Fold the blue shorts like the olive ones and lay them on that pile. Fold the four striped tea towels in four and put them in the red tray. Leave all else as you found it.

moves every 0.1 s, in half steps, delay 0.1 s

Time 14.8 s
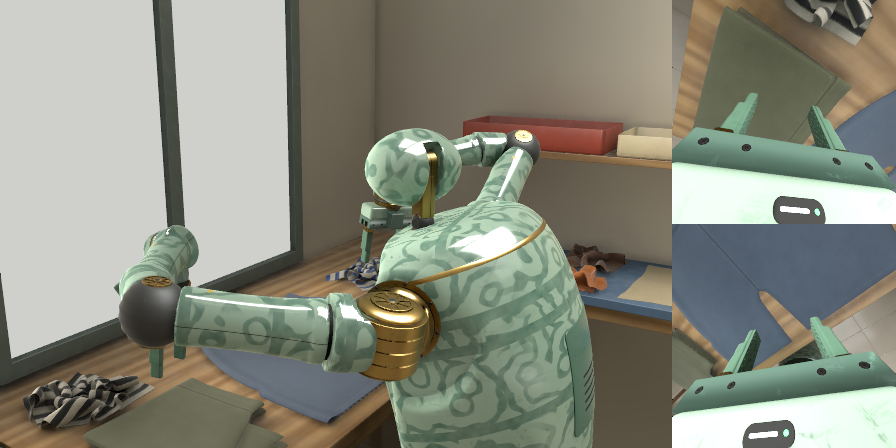C514 R525620636487599502589510544071e603558646 L424639546491600502531501595071e439585473

R475542485472496509500e486618555
R467544475472490507500e468620551
R459544463472484505500e448622548
R450542454476480503500e427614543
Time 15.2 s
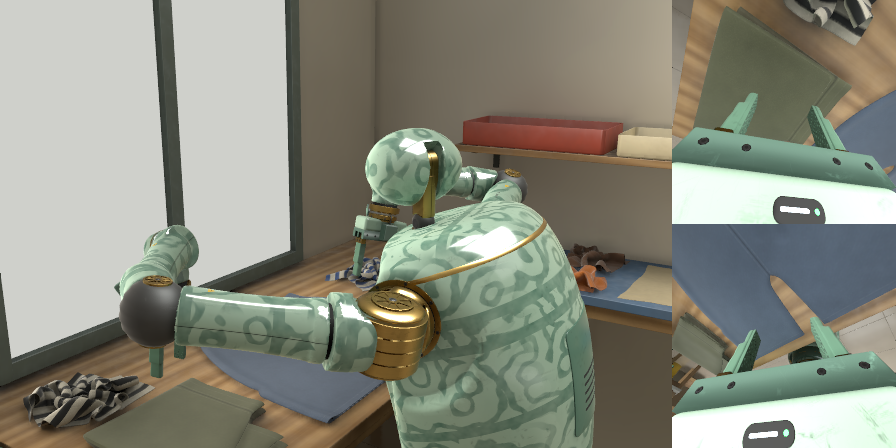C514 R520629632482596481586525544071e601583657 L424639546491600502531501595071e439585473

R444538442480474503500 L500500500
R442534432484468503500
R441530424488466500500e384580512
R441522416494462500500e372560502
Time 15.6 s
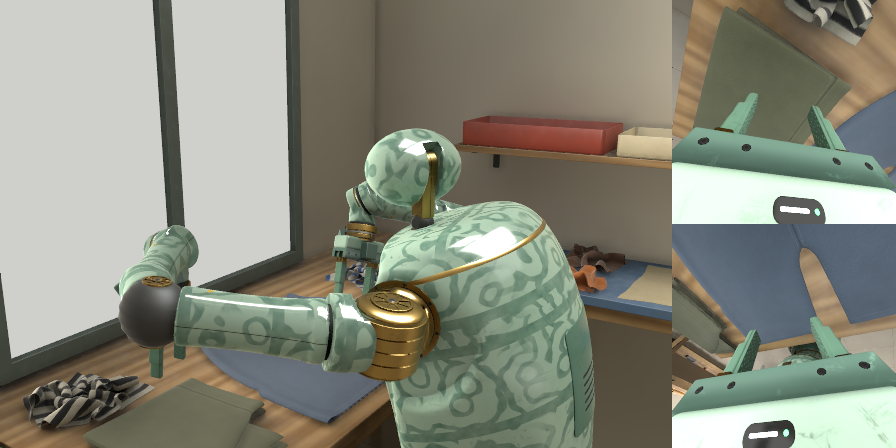C514 R508637620487592464576533556071e582606664 L424639546491600502531501595071e439585473

R445516412502460502500e368542491
R451510412506458502500e367530481
R457508411510458502500e369516473
R461506415514460504500
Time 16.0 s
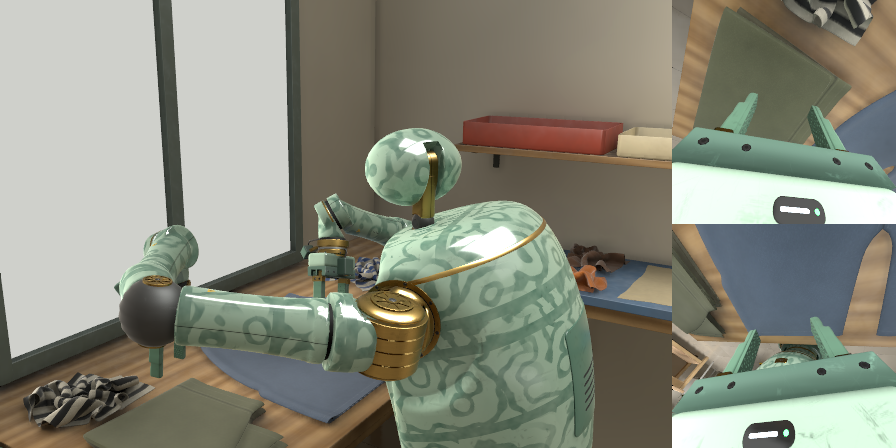C514 R496641602498593463556532576071e555616663 L424639546491600502531501595071e439585473

R467502421518462505500
R474500429520464507500
R480502435522466507500
R484502443522468507500
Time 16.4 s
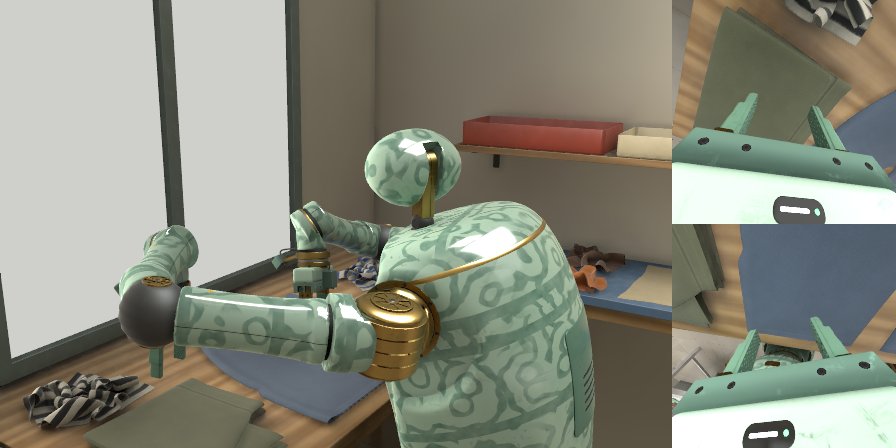C514 R489642586504597476531521593071e529614654 L424639546491600502531501595071e439585473

R486500450520472507500
R489500458518476507500
R491500466518480505500
R495500472514484506500
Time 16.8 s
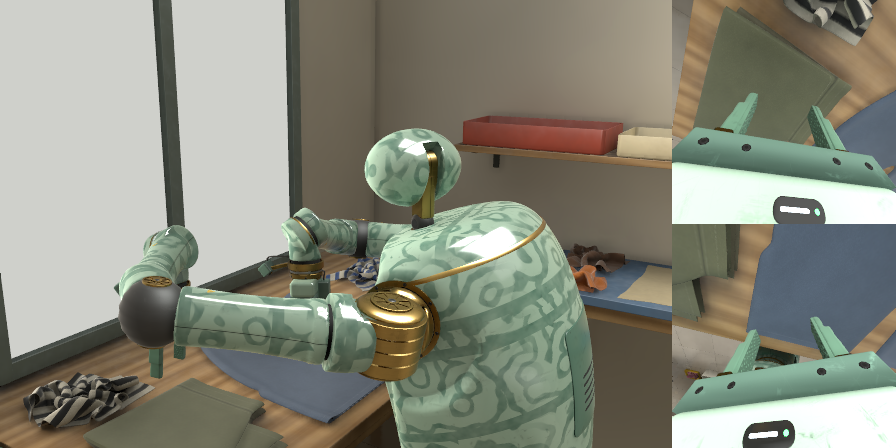C514 R486642576502600492511507599071e514608644 L424639546491600502531501595071e439585473

R497500480510488506500
R500500488508492504500
R500498494
R500498496
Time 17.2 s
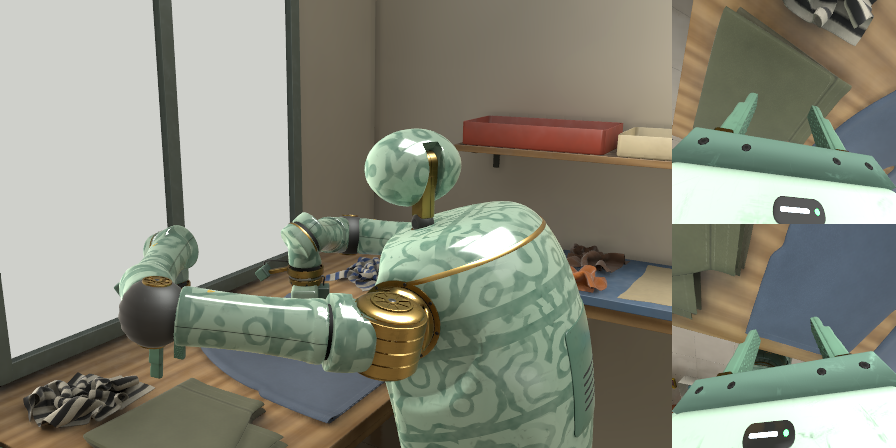C514 R485642572500600500503500600071e508604639 L424639546491600502531501595071e439585473

hold
hold
L458500497502490502478
L414502497502480504500
L394504496500476504500
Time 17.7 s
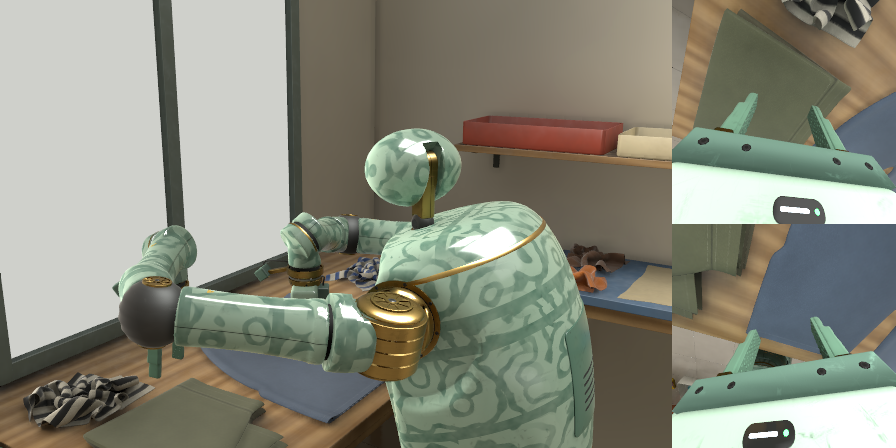C514 R485642572500600500504500600071e507604638 L420639546490599503528500596063e438586473

L394504496500474506500
L394502496502474506500
L402502495502476506500
L436502498500486506500
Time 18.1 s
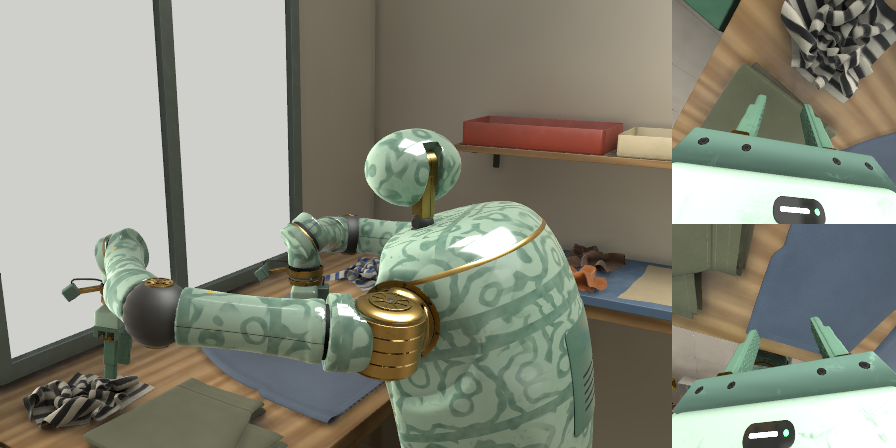C514 R485642572500600500504500600071e507604638 L398640546488599501510500599049e438588480

L476500501500494504500
L498498500
hold
hold
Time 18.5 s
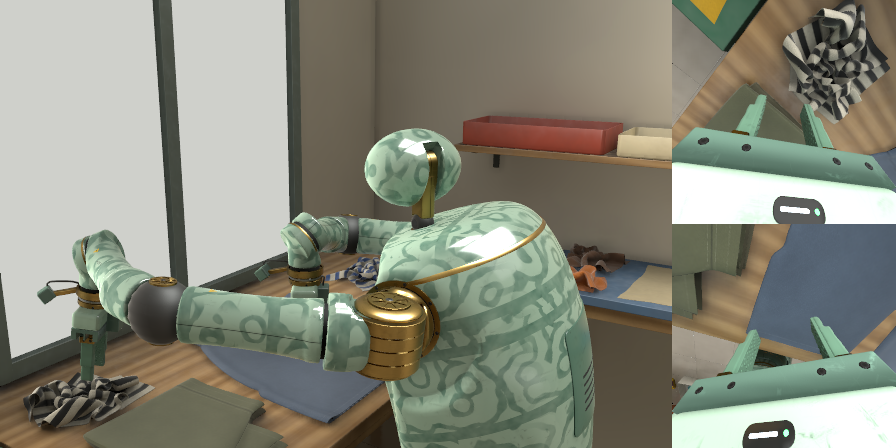C514 R485642572500600500504500600071e507604638 L390641545486599501503500600049e438590485

B501494494
B502485485
B504473474
B505462463
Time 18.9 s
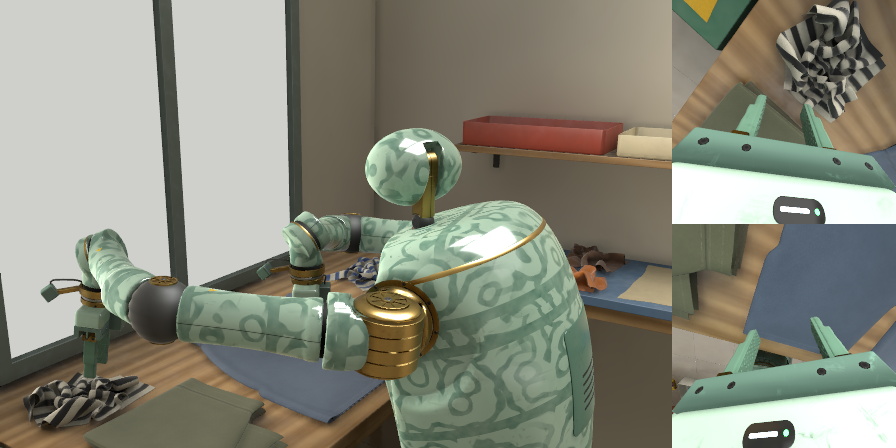C514 R486642575500600500505500600071e510604642 L391641551486599501505499600049e438590490

B506453454
B506446447
B506439441
B506434437
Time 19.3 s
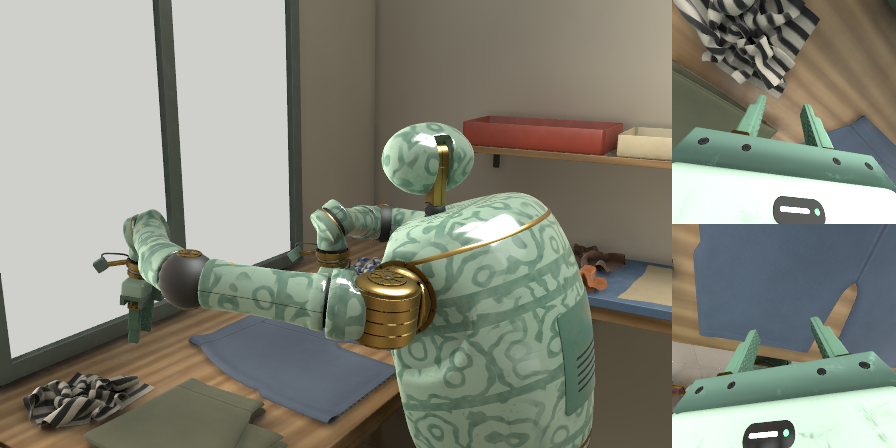C514 R501642604500600500518500598071e533604667 L403641592486599503518500598049e442590525

B507431434
B507431433
B506434435
B506437438
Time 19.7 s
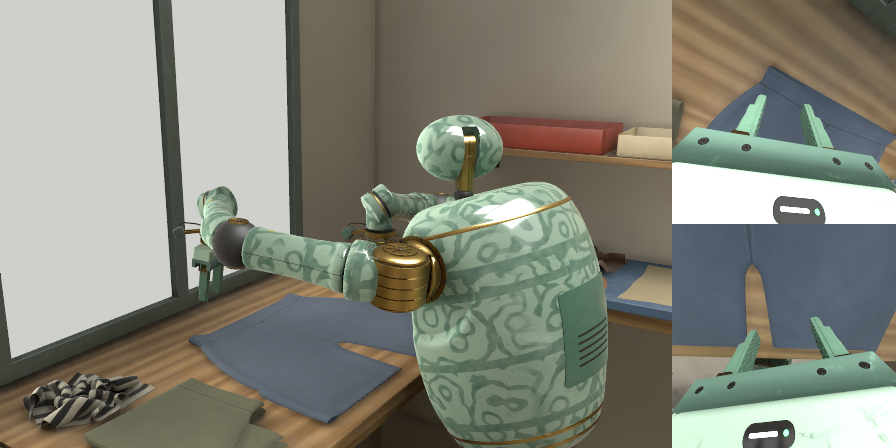C514 R529643643500600500537500593071e572604698 L431641650487599505536500593049e456590576

R502498498 B506443444
B506450452
B505458460
B504469469
